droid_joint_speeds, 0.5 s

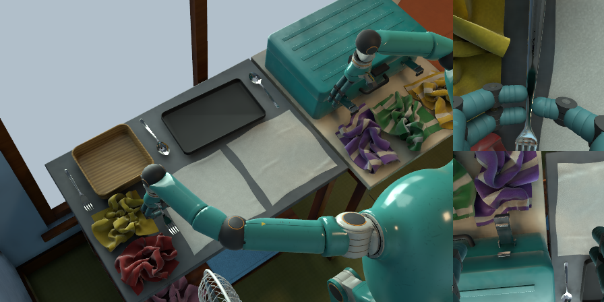R joints 135 54 -71 91 111 -104 -20, 499 -74 1024, 0 0 -100, -1 100 0, 126, tips 0 -75 146, 12 74 147, -12 74 147. L joints 91 89 -71 53 -77 82 -101, 532 622 801, 1 0 -100, 6 -100 0, 3, tips 0 11 129, 12 -9 130, -12 -9 130. Torso joints 349. Base. Camera -242 870 2466, 44 -28 -85, -51 -86 2

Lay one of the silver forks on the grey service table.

[0.00, 0.00, 0.00, 0.00, 0.00, 0.00, 0.00, 0.00, 0.000, 0.008, 0.000, 0.000, -0.008, 0.000, 0.000, -0.008, 0.000, 0.04, 0.01, 0.01, 0.00, -0.02, 0.05, 0.02, 1.00, 0.000, 0.000, 0.000, 0.000, 0.000, 0.000, 0.000, 0.000, 0.000, 0.000, 0.000, 0.000, 0.000]
